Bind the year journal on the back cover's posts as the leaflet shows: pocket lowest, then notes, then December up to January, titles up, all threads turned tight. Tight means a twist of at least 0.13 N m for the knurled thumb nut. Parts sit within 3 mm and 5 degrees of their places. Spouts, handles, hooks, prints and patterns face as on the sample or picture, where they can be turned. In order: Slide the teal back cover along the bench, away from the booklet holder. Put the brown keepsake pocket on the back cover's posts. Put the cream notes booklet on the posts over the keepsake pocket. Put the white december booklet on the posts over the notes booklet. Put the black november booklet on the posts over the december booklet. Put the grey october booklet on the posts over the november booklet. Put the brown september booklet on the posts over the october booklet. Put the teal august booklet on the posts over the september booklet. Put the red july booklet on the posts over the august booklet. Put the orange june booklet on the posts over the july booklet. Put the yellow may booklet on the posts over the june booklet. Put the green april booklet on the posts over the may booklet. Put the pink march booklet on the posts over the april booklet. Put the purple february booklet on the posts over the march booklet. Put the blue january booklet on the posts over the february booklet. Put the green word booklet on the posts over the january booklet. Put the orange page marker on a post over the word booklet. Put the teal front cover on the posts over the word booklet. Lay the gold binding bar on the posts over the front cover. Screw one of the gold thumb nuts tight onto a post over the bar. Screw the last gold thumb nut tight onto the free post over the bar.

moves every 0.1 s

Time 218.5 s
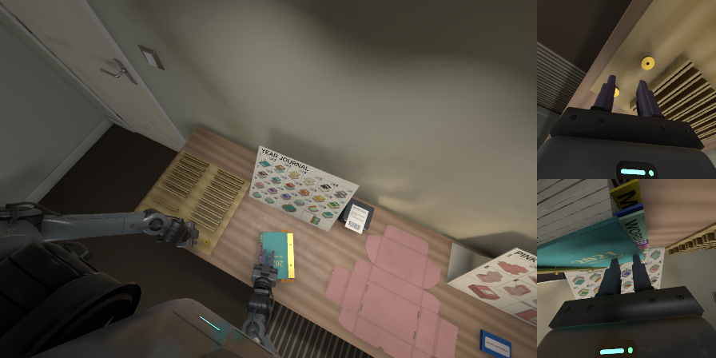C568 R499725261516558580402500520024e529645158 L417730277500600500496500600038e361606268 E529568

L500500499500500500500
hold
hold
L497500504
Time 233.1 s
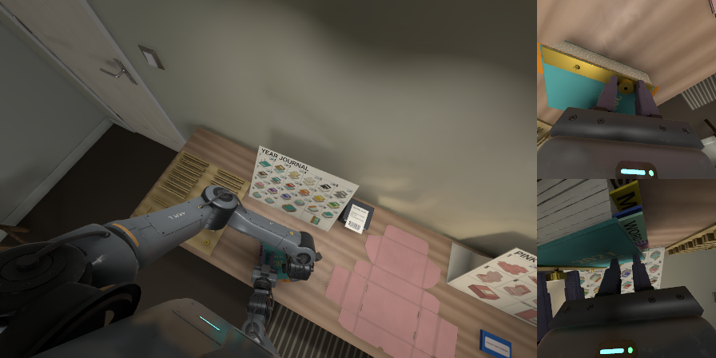C568 R499725261516558580402500520024e530645158 L522726248500600499529500404033e462631285 E529568

L499500499501442500500
L500500499501442500500
L500500499500443500500
L500500500500443500500
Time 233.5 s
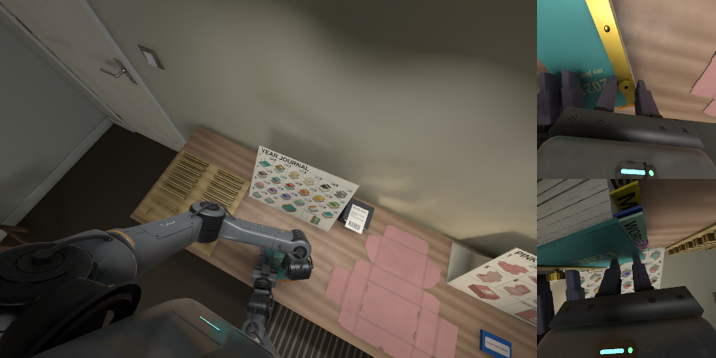C568 R499725261516558580402500520024e530645158 L522725248500600500592500462033e454639277 E529568

L501500500500443500500
L500500500500443500500
L500500500501442500500e479513469
L500500500501442500500
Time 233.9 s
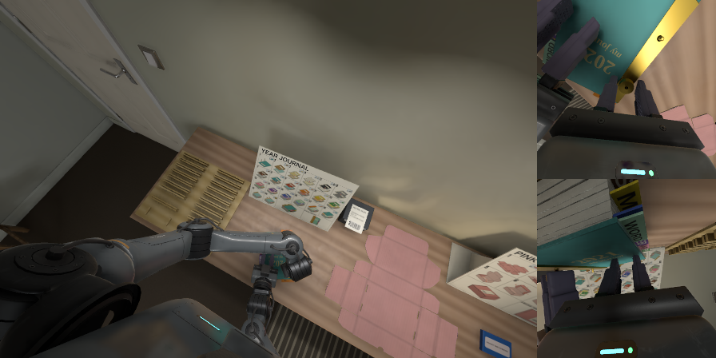C568 R499725261516558580402500520024e530645158 L522725248500600500588500548033e445645265 E529568

L500500499500443500500
L500499500500443500500
L501499500501443499500
L501500500501443499500
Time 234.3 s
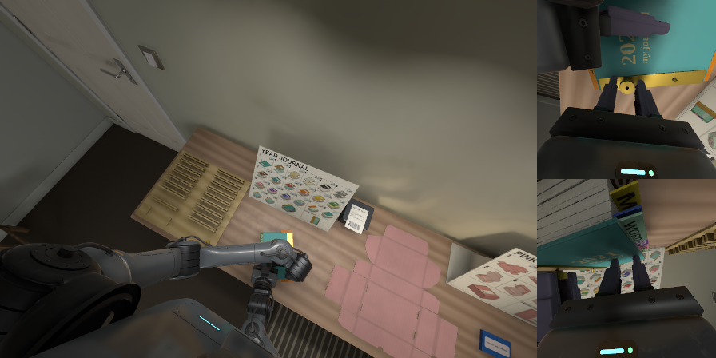C568 R499725261516558580402500520024e530645158 L522725248500600500518500598033e438648254 E529568

L500500500500443500500
L500499500500443500500
L501499500501444500500
L501500500501443500500
